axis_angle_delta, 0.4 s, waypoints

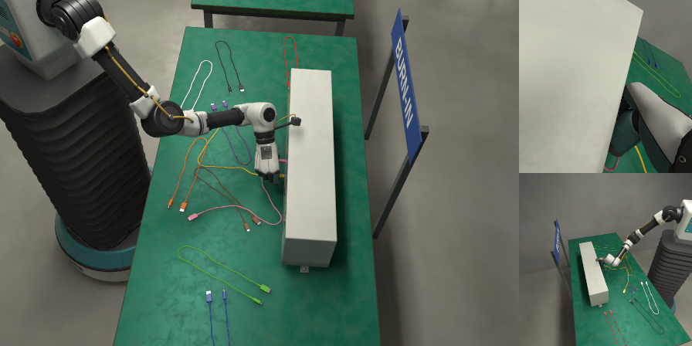R 233 -679 38, 11 -20 -97, -81 -58 3, 0, tips 19 35 106, 19 54 108, 6 46 63, -10 44 56, -22 42 50. Base. Camera -531 -1156 1344, 47 34 -82, 62 -79 3

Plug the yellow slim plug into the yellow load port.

position: 0.1 -0.1 -0.1; rotation: 0.88 0.46 0.06 0.2; gripper: 0.0; thumb: 0.5 2.2 -1.5; index: 0.7 -2.5 -2.2; middle: 0.0 0.0 0.0; ring: 0.0 0.0 -0.1; little: 0.0 0.0 -0.1
base: 0.0 0.0 0.0
